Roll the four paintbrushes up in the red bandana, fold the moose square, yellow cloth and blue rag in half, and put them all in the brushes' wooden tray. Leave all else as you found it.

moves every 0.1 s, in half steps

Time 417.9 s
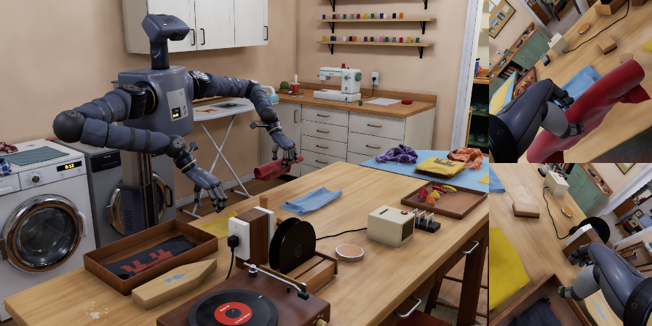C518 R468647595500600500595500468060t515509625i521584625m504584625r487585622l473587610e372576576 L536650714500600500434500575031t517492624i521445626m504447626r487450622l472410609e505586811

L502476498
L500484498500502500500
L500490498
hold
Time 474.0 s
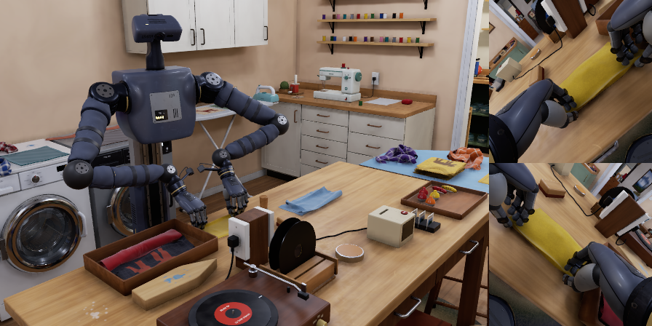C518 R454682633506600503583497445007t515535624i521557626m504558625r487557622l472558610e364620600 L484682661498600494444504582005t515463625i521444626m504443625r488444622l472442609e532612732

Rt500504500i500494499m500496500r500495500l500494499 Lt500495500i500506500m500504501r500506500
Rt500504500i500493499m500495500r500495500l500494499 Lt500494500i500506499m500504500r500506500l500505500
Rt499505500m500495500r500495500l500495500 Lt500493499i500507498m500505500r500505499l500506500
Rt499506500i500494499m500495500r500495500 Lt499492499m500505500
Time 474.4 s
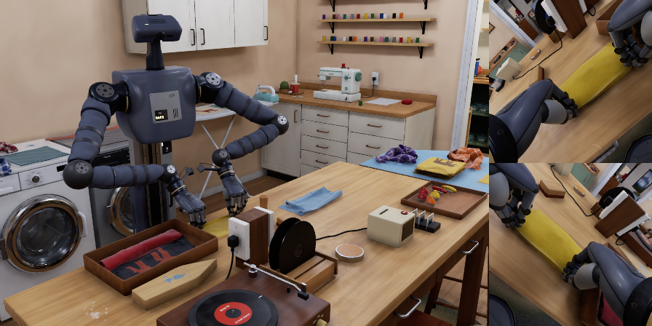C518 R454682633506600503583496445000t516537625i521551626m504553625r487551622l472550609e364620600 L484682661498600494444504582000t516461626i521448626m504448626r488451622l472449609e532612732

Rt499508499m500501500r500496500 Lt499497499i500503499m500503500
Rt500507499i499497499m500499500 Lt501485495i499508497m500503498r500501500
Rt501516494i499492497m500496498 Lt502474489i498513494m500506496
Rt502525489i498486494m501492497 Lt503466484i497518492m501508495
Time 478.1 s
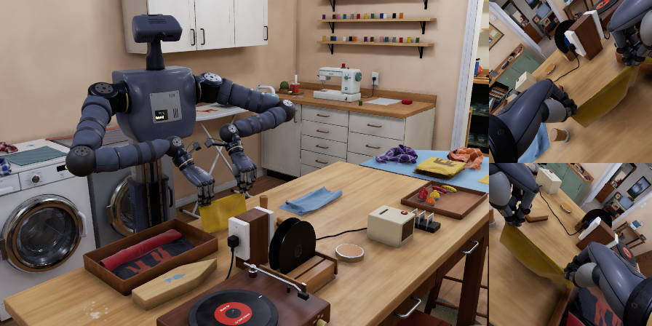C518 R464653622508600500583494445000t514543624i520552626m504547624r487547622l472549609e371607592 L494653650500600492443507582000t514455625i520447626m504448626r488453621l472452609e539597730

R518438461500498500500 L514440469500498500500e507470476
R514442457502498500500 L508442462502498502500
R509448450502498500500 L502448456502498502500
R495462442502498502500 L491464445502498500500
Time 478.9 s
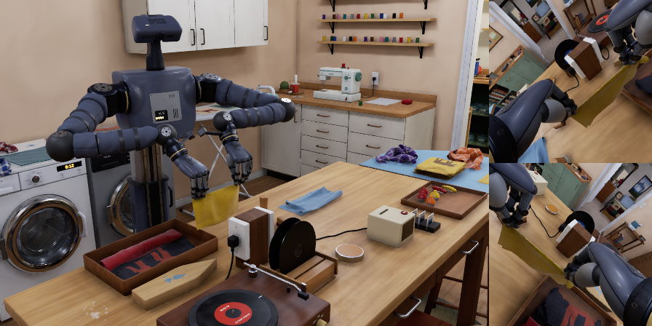C518 R460638598507600502584495446000t514543624i519551626m504547624r487547622l472549609e360593587 L488638627498600494442504581000t514455625i520447626m504448626r488453621l472452609e536592707

R459494442502500502500 L459496444e470502430
R457496442 L459496442500500500500
R455498441 L457498442
R455500441 L457500444
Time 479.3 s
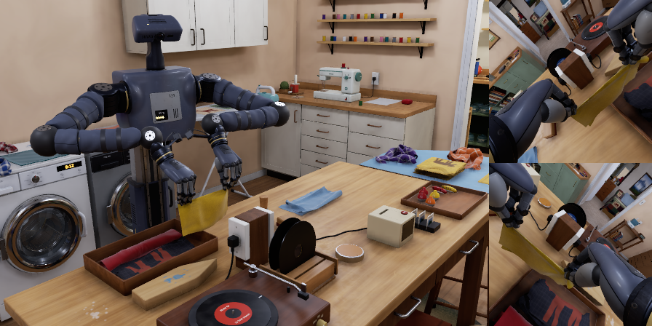C518 R451638585506600503584497446000t514543624i519551626m504547624r487547622l472549609e348589589 L479638614498600494442504581000t514455625i520447626m504448626r488453621l472452609e529593691

R455498441e457478510 L457500444
R455500443 L457500444
R455502443 L457502444e455498445
R455504443 L455506443e453496447
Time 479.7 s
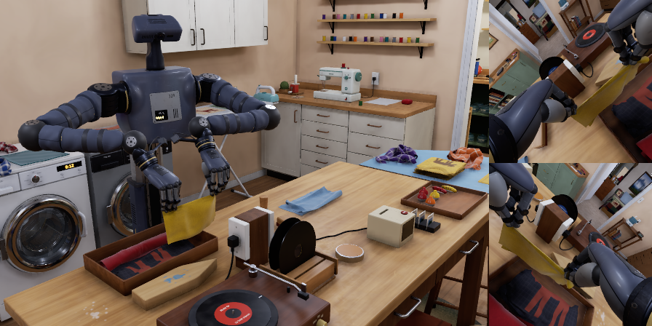C518 R441638572506600503584497446000t514543624i519551626m504547624r487547622l472549609e338586591 L469638602498600494442503581000t514455625i520447626m504448626r488453621l472452609e519593678

R455504443 L455508445
R455508443 L455508445
R455510447 L457510448
R459512452 L461514452
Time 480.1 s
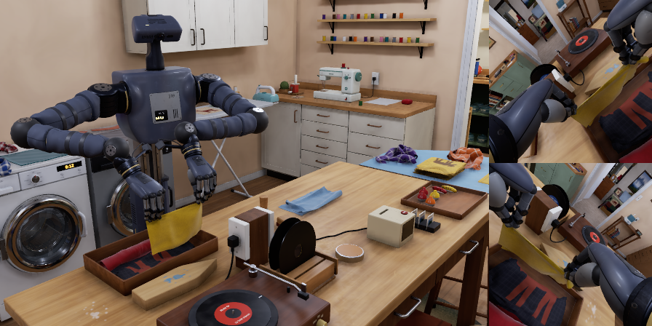C518 R432639561506600503584497446000t514543624i519551626m504547624r487547622l472549609e332584594 L460639591498600494442503581000t514455625i520447626m504448626r488453621l472452609e508594668

R464514456 L466516456
R470518462 L472518462e459502476
R478520469 L480522469e467502482
R485524479 L487526479
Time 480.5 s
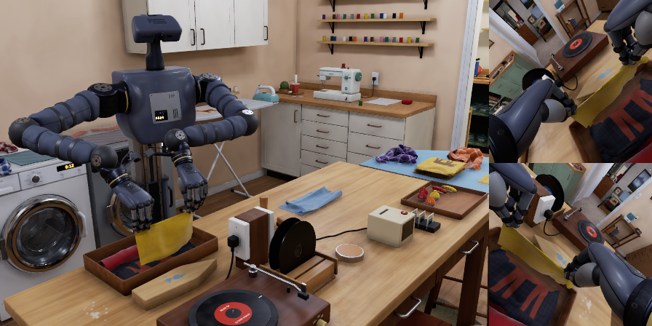C518 R425643552506600503584497446000t514543624i519551626m504547624r487547622l472549609e329584595 L453643582498600494442503581000t514455625i520447626m504448626r488453621l472452609e498594662

R493526488 L493528490
R496522494 L500524496
R498514498 L502518498
R500508500 L502512500
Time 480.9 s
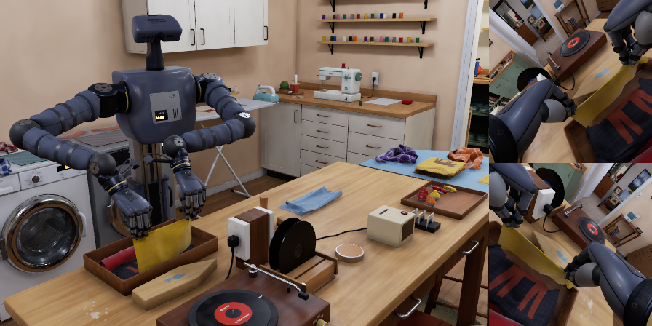C518 R424648550506600503584497446000t514543624i519551626m504547624r487547622l472549609e330586595 L452648580498600494442504581000t514455625i520447626m504448626r488453621l472452609e496597662

R500502500
hold
L502500500
hold
hold
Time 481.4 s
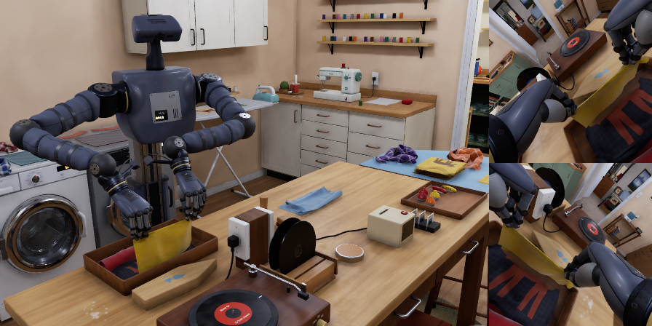C518 R424648550506600503584497446000t514543624i519551626m504547624r487547622l472549609e330586595 L452649580498600494442504581000t514455625i520447626m504448626r488453621l472452609e496597662

hold
hold
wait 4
R500504500 L506504496
R502508498 L511508491
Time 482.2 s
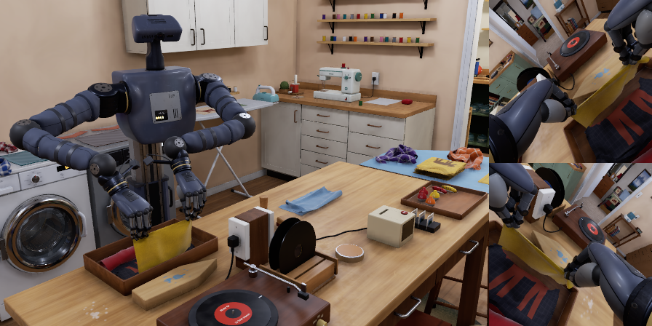C518 R424649550506600503584497446000t514543624i519551626m504547624r487547622l472549609e330586595 L453649580498600494442504581000t514455625i520447626m504448626r488453621l472452609e496597662

R504514496 L515514487
R502520496 L517520485
R498530502498500498500 L508530494
R494538506496500498500 L498538506498500498500
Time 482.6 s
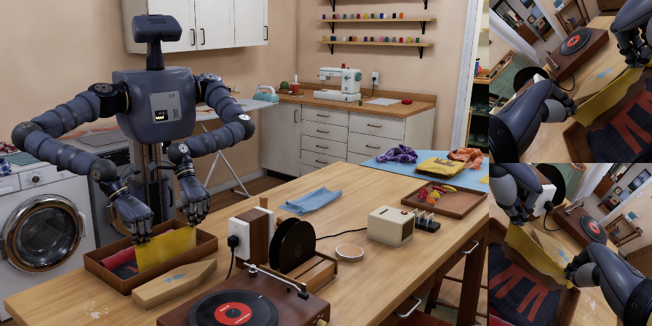C518 R425653550506600503584496446000t514543624i519551626m504547624r487547622l472549609e331588595 L456653577498600494442504581000t514455625i520447626m504448626r488453621l472452609e495599662

R487536511494500496500 L485538515494500496500
R481530515494500494500 L479532521492500494500
R477528519494500494500 L475528527494500494500e487536511
R479526521494500494500 L472526529494500494500e485538511
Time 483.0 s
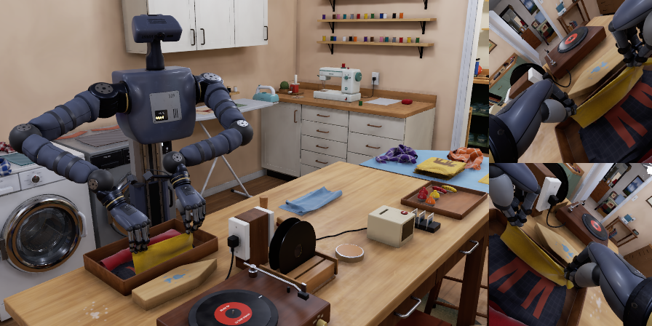C518 R422661553510599499584491447000t514543624i519551626m504547624r487547622l472549609e327590597 L451661581502599490442509581000t514455625i520447626m504448626r488453621l472452609e493606664

R479526521494500496500 L473528527494500494500e485538513
R479528521496500496500 L477528525e483540515
R477528521496500496500 L477528525498500498500e483536515
R479528521 L475528527498500496500e481536515
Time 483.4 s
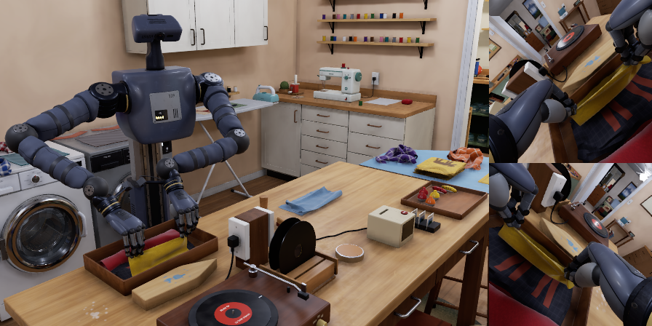C518 R417667557514599495584486447000t514543624i519551626m504547624r487547622l472549609e323590601 L446667586505599487443514581000t514455625i520447626m504448626r488453621l472452609e489614667

R479528521 L475528527e479538517
R479528521 L477528525e481532515
R479528519 L477528523
R481526517 L479526521e485526515
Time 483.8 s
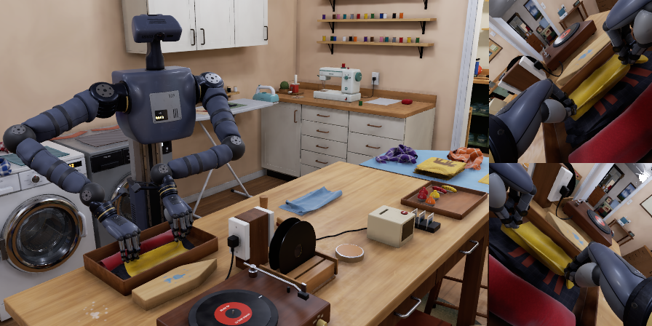C518 R412673562514599495584485447000t514543624i519551626m504547624r487547622l472549609e320592603 L440673592506599486443515581000t514455625i520447626m504448626r488453621l472452609e485621670

R485522515 L485522517e485528517
R487516511 L487518515500500502500e487524515
R489514509502500502500 L491514512502500502500
R494510508 L494510508
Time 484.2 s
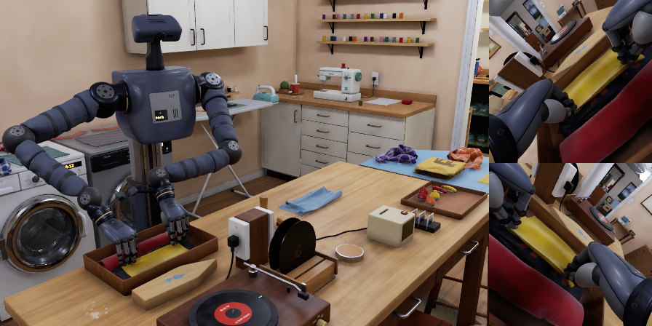C518 R409677564514599495584486447000t514543624i519551626m504547624r487547622l472549609e318592604 L437677595505599487443514581000t514455625i520447626m504448626r488453621l472452609e482626673

R496506504
L500502502
hold
hold
hold
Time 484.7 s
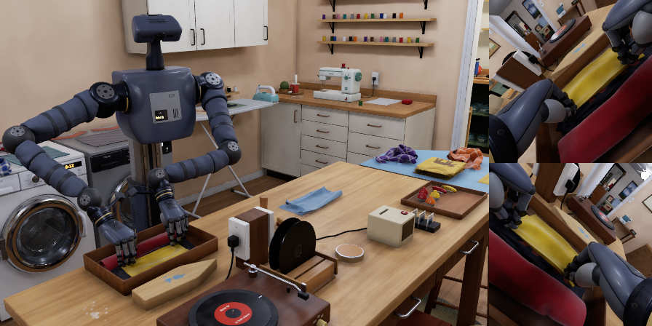C518 R409678565513599496584486447000t514543624i519551626m504547624r487547622l472549609e318593605 L436678595505599487443514581000t514455625i520447626m504448626r488453621l472452609e482626674

R498500502504500504500 L498500504504500504500
R496500504508500508500 L494498508508500508500
R494498504509500511500 L494498508509500511500
R494498506509500511500 L496500506510498509500
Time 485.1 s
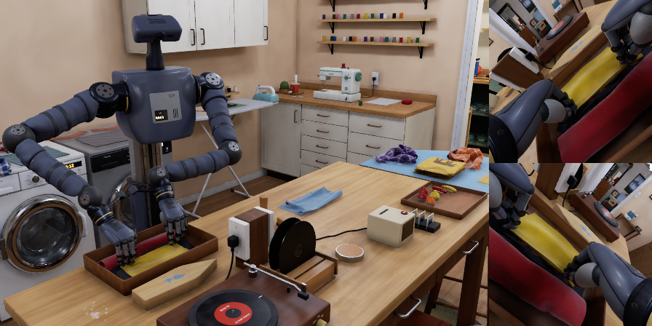C518 R408678566508600500584493446000t514543624i519551626m504547624r487547622l472549609e319591603 L435678597500600492442507581000t514455625i520447626m504448626r488453621l472452609e482626674

L498500504506500504500
L498500502502500502500
hold
hold
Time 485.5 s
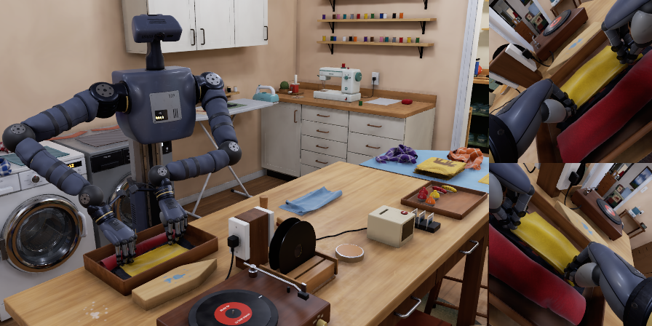C518 R407678566506600503584497446000t514543624i519551626m504547624r487547622l472549609e320591603 L434678597497600494442503581000t514455625i520447626m504448626r488453621l472452609e482626674

Lt504472487r500499500l500499500
Rt503516492i501491496m500504500r499507501l498506501 Lt503484493i500508497m500501498r499493501l499494501
Rt502493499i502509500m500514502r499520502l498519501 Lt501508499i501492500m500489500r499483502l498483501
Rt501479501i501521500m500523502r499528501l500525500 Lt501524500i501482500m500484500r500475501l499476500
Rt501474502i501520500r500519499 Lt501527501i500478499m500480500r500482499l501480499
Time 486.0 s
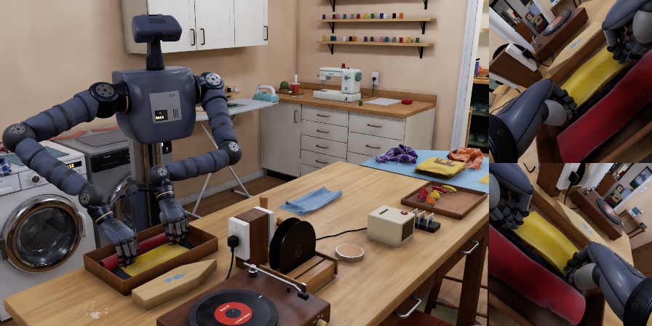C518 R407678566506600503584497446000t515543622i521555626m504556625r486560623l470561611e320591603 L434678597498600494442503581000t515457623i521444626m504441625r487441623l471440611e482626674

Rt500481501i500516500m500513500r501510498 Lt500520501i500484499r501491498l502488499
Rm500507500l501505499 Li500493499r500494499l502494499
Lt499502500i500499500m500498500
Rm500502500 Lr500497500
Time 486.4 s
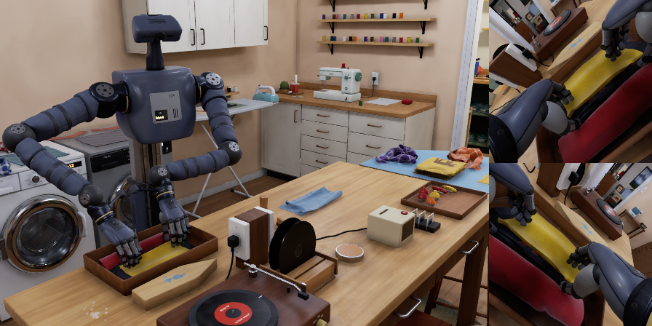C518 R407678566506600503584497446041t515519624i521575626m504575626r487575622l472577609e320591603 L434678597498600494442503581042t515482625i521424625m504424626r487425621l473423609e482626674

hold
hold
L502498500
R502498500
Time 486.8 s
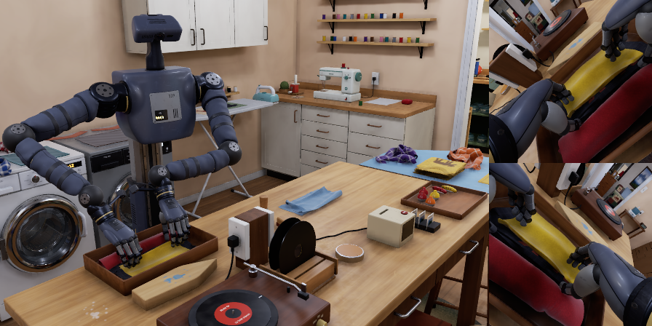C518 R407678566506600503584497446042t515518624i521576626m504575626r487576622l472578609e320591603 L435678597497600494442503581042t515481625i521425626m504424626r487424621l473422609e482626674

R504494498502500502500 L504494498502500502500
R506488496e506490492 L506490496
R506484494504500502500 L506484494502500502500
R504480494504500504500 L504480494504500502500
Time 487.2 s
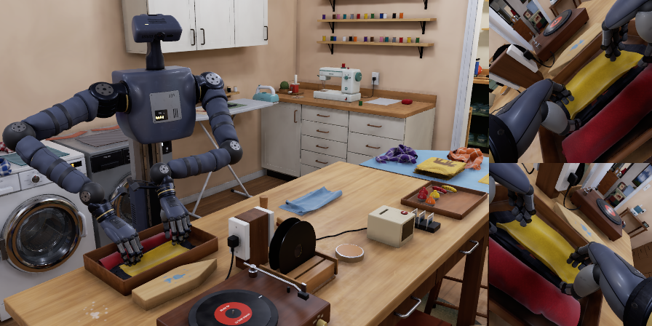C518 R408675565504600505584499446042t515518624i521576626m504575626r487576622l472578609e321589602 L436675596496600496442501581042t515481625i521425626m504424626r487424621l473422609e483625674

R504480496 L504478496502500502500
R502478498 L502478500
R500474500 L502476500
R502472500 L500472498e511478485
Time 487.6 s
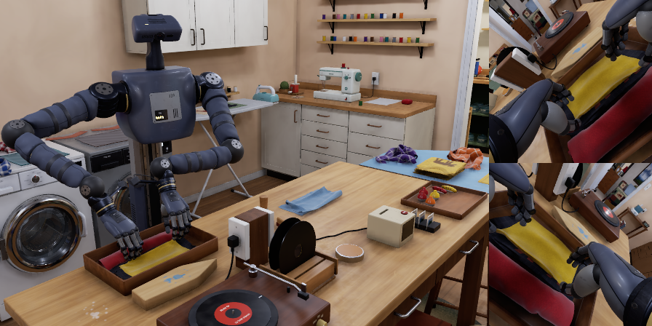C518 R409670565503600505584500446042t515518624i521576626m504575626r487576622l472578609e320587602 L436670596495600496442500581042t515481625i521425626m504424626r487424621l473422609e484624673

R502476500 L500476498e515472481
R502482500 L500482500e511478487
hold
R500498500
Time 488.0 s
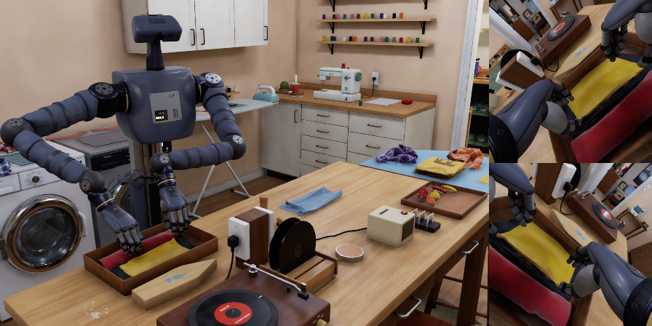C518 R409667565503600505584500446042t515518624i521576626m504575626r487576622l472578609e319586602 L436667596495600496442500581042t515481625i521425626m504424626r487424621l473422609e487619670

hold
hold
R508494504t500505500i500494500m500495500r500496500l500496500 L510492505500502500500t500494500i500505500m500505500r500504500l500505500
R516486509500502500500t500513500i500486500m500487500r500488500l500488500 L520486509t500486500i500513500m500513500r500512500l500512500
R525478515i500486500m500487500r500488500l500488500 L531480514500504500500i500513500m500513500r500512500l500512500
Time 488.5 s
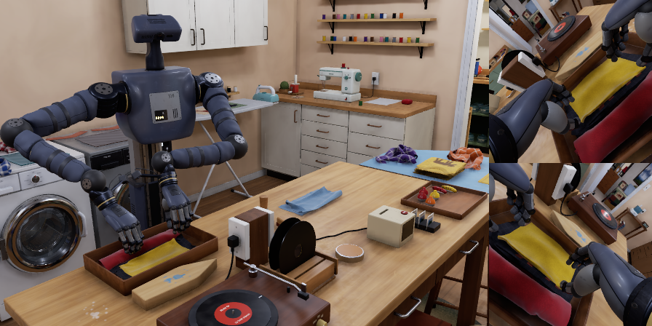C518 R410665566503600505584500446031t515524625i522569626m504570626r487571622l472573609e319586602 L438665597495600496442500582030t515475625i521431626m504430626r487429621l473428609e489619671

R533474520498504500500t500511500i499492500r500489500l500489500 L541474518502506500500t500494500i500506500m500506500
R543468524498506500500t500504500i499495499m500495499l500495500 L551468523502508498500t501491498i500505499m500503499r500507500l500506500
R550464531500506500500t500504500l500497500 L561464527500510498500t500497500m500504500r500503500l500503500e567480526
R558464533500506502500t500504498i500495498m500497499 L568464530500510500500t501493498i500505499m500503499r500503500l500503500e574476534
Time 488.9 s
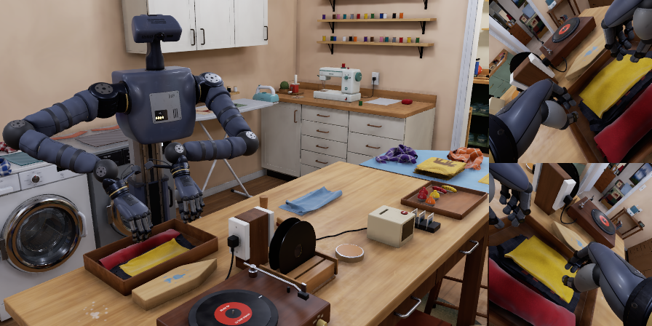C518 R418660570503600504582500443012t515533625i521560626m504560625r487560622l472563609e323587600 L447660601496600497447500585012t515465624i521439625m504438625r487439622l473437609e501616675

R564464536498506502500t500502500i500499500m500499500 L574466530502510500500t501485494i499509497m500505498l500501500e572476542
R566468538498506500500t500504499i500498500m500499500 L578470532502510498500t500498499i500501500m500501500e569476548
R566474540500506500500t500508497i500497499m500499499 L578474532502510498500t500496499i500501500m500502500e567476552
R568482540500506502500t499499500i500501500m500500501 L578482530502512500500t500498500i500501500e565478560
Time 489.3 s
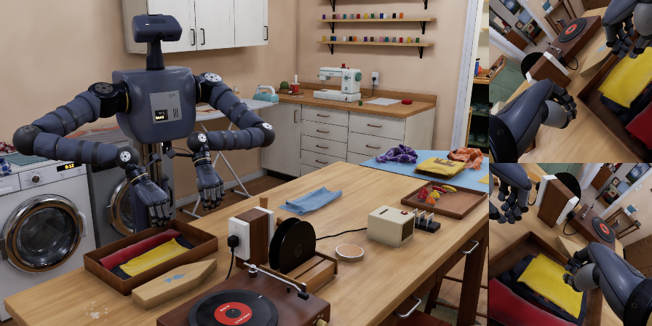C518 R434652579503600503579500439003t516539623i521556625m504558625r487560622l472562609e333591595 L466652609497600498454500589001t516458622i521444624m504442625r487440621l473439609e517611686

R570490540498506502500m500501501 L582490531500510500500t499507502i500498501m500499500e561480565
R570496542498508500500 L584496531500510498500i500497501e554480569
R572498542500508500500 L584498531502510498500m500499501e548478569
R572500542500506502500 L582500531502510500500t500503501e542476568
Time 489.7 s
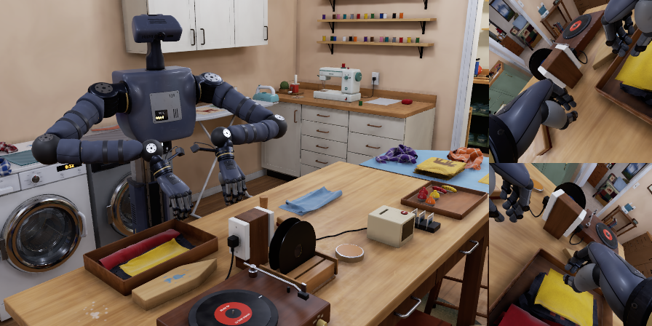C518 R449650588502600503575500434008t515535624i521558625m504559626r487560622l472562609e349597590 L484650616497600499462500592008t515464624i521442625m504441625r487440621l473439609e529606701

R572502542500506502500 L583502529502508500500e538476568
R572502542500506502500e590516495 L585502527502508500500
R572502542500506502500e590514499 L585502527502508498500
R574502544500506502500e592516507 L585500527502508498500
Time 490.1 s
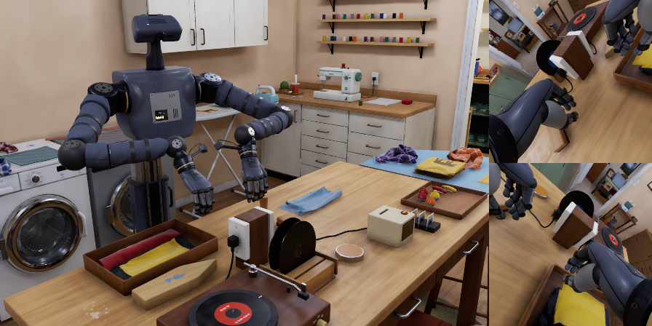C518 R463651597501600502573501431009t515535624i521558625m504559626r487560622l472562609e369602589 L501651621497600501467499594009t515465624i521441625m504441626r487440621l473439609e536601716

R574502544500506502500e591516513 L583502527502508500500
R574502542500506502500e591512517 L585502525502508500500
R572504542502506502500e589510523 L585504525502508500500
R574504542502504502500e589508529 L585504525504508500500
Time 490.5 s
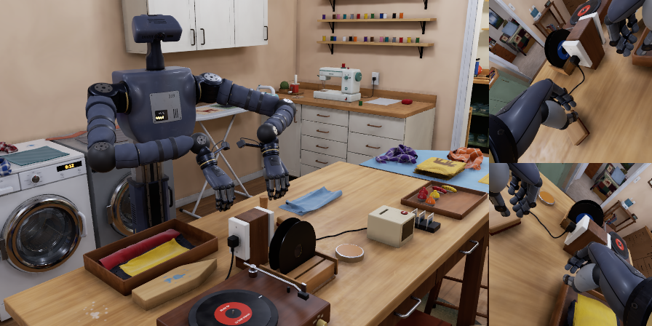C518 R482651608499600503569503427009t515535624i521558625m504559626r487560622l472562609e390604593 L522651628498600503474497597009t515465624i521441625m504441626r487440621l473439609e539595728

R574504542502504502500e584506533 L583506523504508500500
R568506540500506502500e578504534 L577506520502508498500
R562506537500506502500e570502536 L571504520502506498500
R554506533e560500535 L563506517502504500500
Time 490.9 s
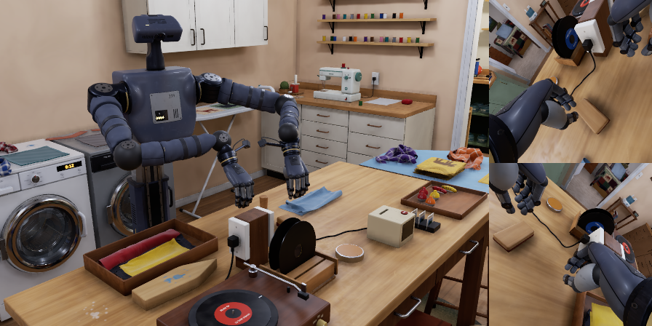C518 R497653617496600504566506425009t515535624i521558625m504559626r487560622l472562609e407605601 L539653633499600505480495598009t515465624i521441625m504441626r487440621l473439609e541592734

R549504529502502500500 L555506515502504500500
R541504522502504500500 L545506512502504498500
R533504518 L538504510
R523504513500502500500e527492516 L528502508500502500500
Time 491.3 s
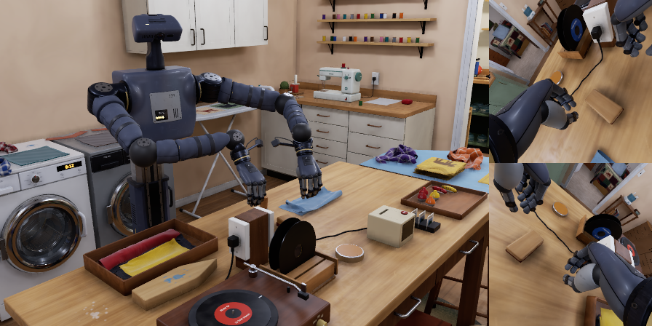C518 R507654622496600505564507423009t515535624i521558625m504559626r487560622l472562609e417605608 L550654636499600506482494598009t515465624i521441625m504441626r487440621l473439609e541591735

R517502511e522486509 L520502505
L510502503502502500500
hold
hold
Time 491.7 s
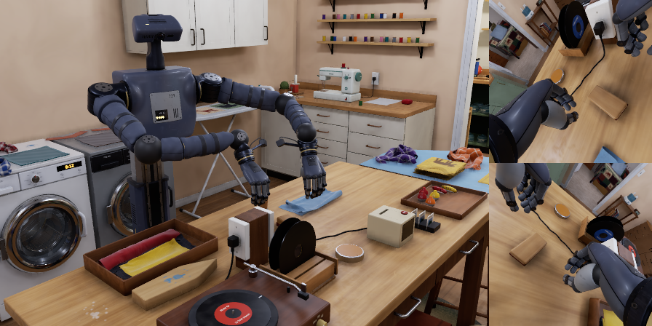C518 R509654624496600505564507423009t515535624i521558625m504559626r487560622l472562609e420603609 L553654637499600507484493598009t515465624i521441625m504441626r487440621l473439609e541591735

hold
B500500501
B500500508
B500500521
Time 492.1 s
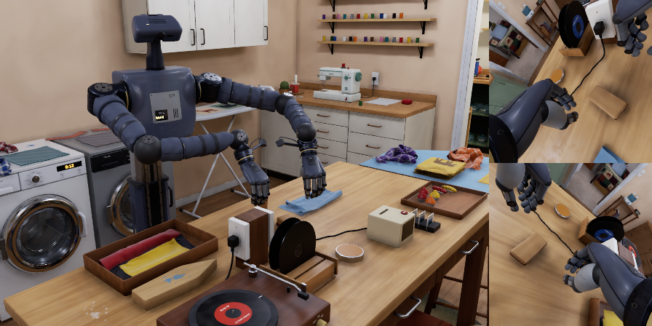C518 R509654624496600505564507424009t515535624i521558625m504559626r487560622l472562609e420604609 L553654638499600507483493598009t515465624i521441625m504441626r487440621l473439609e540591736

R502500502 L502498502 B500500536
R504500506 B500500549
L502500506 B500500559
B500500566
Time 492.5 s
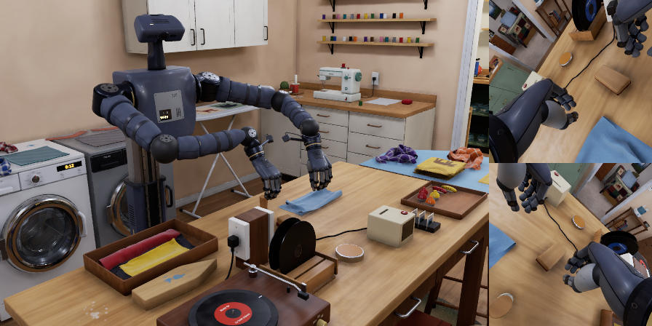C518 R521654640495600505574507434009t515535624i521558625m504559626r487560622l472562609e435604613 L563654660498600507469493595009t515465624i521441625m504441626r487440621l473439609e536591755

L500500502 B500500570
B500500571
B500500568
B500500562
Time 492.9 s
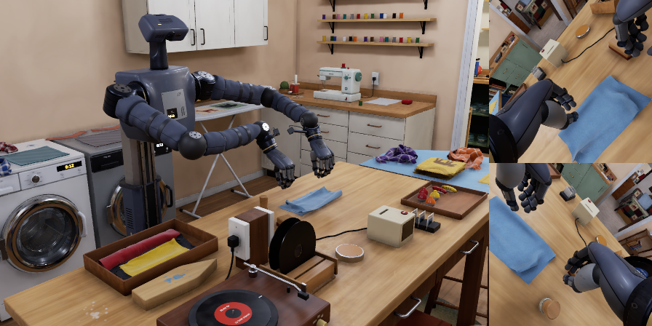C518 R534654667494600504587507451009t515535624i521558625m504559626r487560622l472562609e456604622 L571654696496600506449493586009t515465624i521441625m504441626r487440621l473439609e524591783

B500500554
B500500543
B500500529
R498500496 L498498496 B500500514
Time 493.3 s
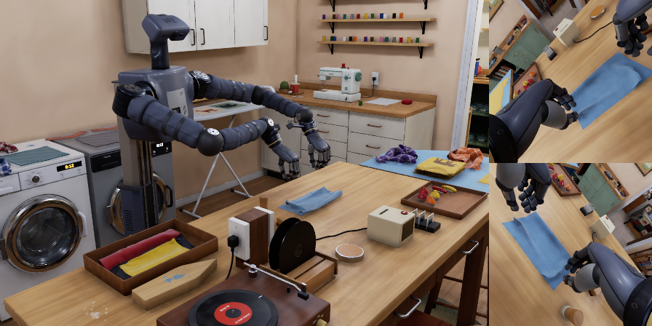C518 R539654686494600502593507463009t515535624i521558625m504559626r487560622l472562609e468604630 L572654719495600505438493578009t515465624i521441625m504441626r487440621l473439609e513591799

R498500494 L498498492
hold
L500500498
hold
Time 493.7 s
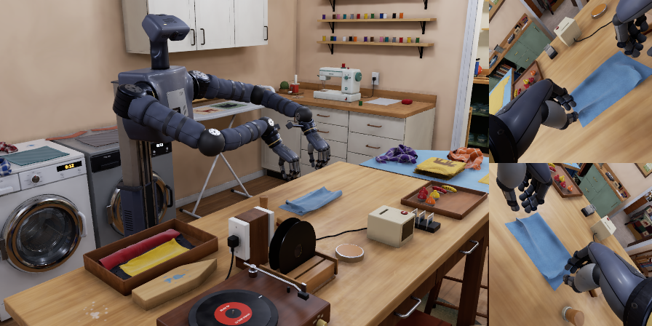C518 R539654686494600503593507464009t515535624i521558625m504559626r487560622l472562609e468604630 L571654719495600506438493578009t515465624i521441625m504441626r487440621l473439609e513591799

hold
R498508502 L498510502
R498520500 L498520500
R496532500500500502500 L498530498502500502500
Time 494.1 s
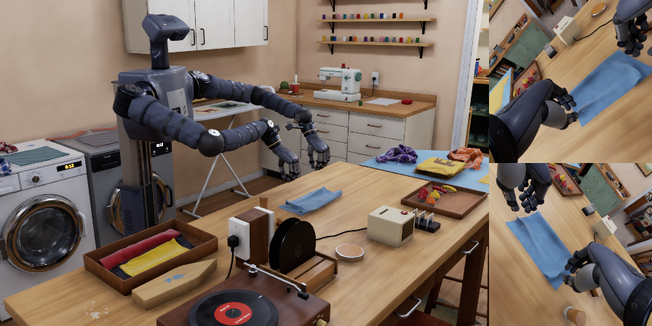C518 R539656686494600503593507464009t515535624i521558625m504559626r487560622l472562609e468605630 L571656719495600506438493578009t515465624i521441625m504441626r487440621l473439609e513592799

R496538502 L498538500
R496542502502500502500 L498544502502500500500
R494544504502500504500 L496544502502500500500
R494538502 L496538502
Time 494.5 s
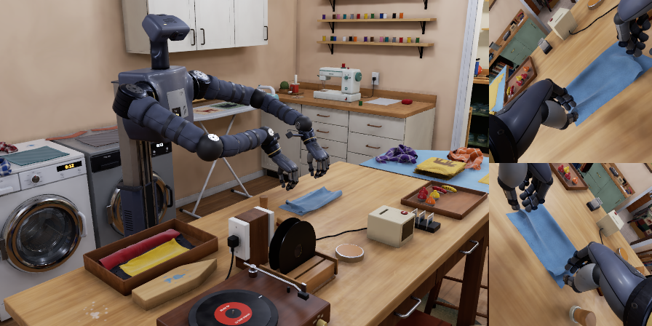C518 R538664686492600503593509464009t515535624i521558625m504559626r487560622l472562609e467609632 L571664719494600507438491578009t515465624i521441625m504441626r487440621l473439609e513596797

R496532502 L498532502502500502500
R498524500 L500524500
R498518500502502502500 L498516498
L498510500
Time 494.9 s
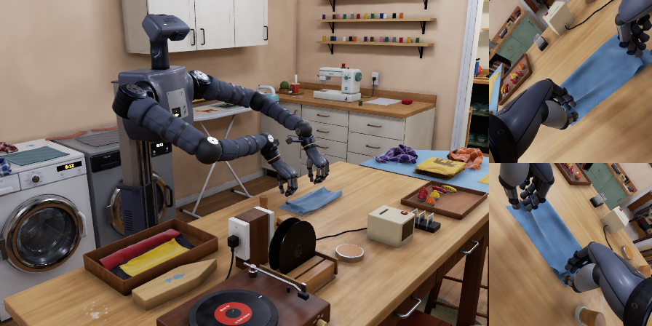C518 R537671687490599504593510464009t515535624i521558625m504559626r487560622l472562609e465612633 L570671719493599508438489578009t515465624i521441625m504441626r487440621l473439609e513598795

R500502500500500500500
hold
L500498500
hold
hold
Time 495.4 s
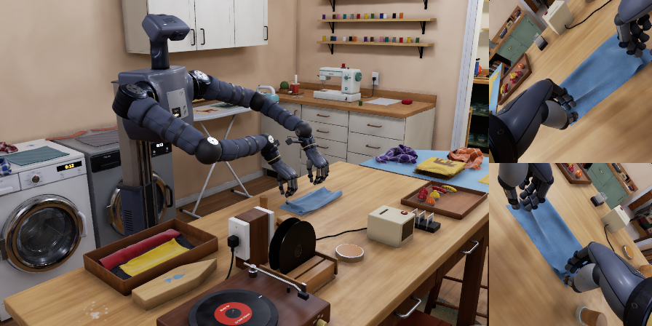C518 R537672687490599504593511464009t515535624i521558625m504559626r487560622l472562609e465612633 L570672719493599508438489578009t515465624i521441625m504441626r487440621l473439609e513598795

R498504500 L498504498
R498510500 L498510494
R498516500e500500502 L497516490
R500520500 L497520488
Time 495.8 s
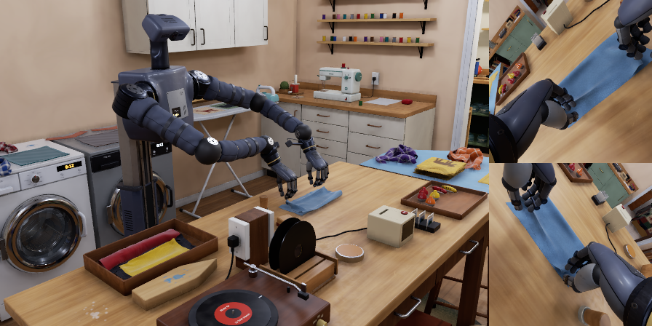C518 R537674687490599504593510464009t515535624i521558625m504559626r487560622l472562609e465612633 L570674718493599508438490578009t515465624i521441625m504441626r487440621l473439609e513599794

R500522500 L499524490
R498524500 L498526494
R498522498 L498522498
R498520500 L498518498
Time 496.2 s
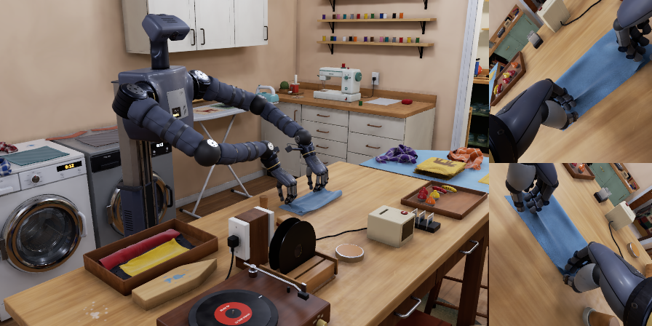C518 R537680687490599504593511464009t515535624i521558625m504559626r487560622l472562609e464614635 L570680717493599508438489578009t515465624i521441625m504441626r487440621l473439609e513602792

R498516500 L500514498
R498512500 L500512500
hold
hold
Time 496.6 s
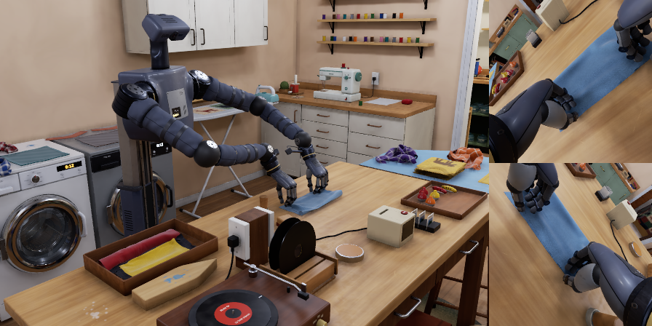C518 R537681687490599504593510463009t515535624i521558625m504559626r487560622l472562609e464615635 L570682716493599508438490578009t515465624i521441625m504441625r487440621l473439609e513603791

hold
R496500496
R490500491i501501501
R489502489
R487502487
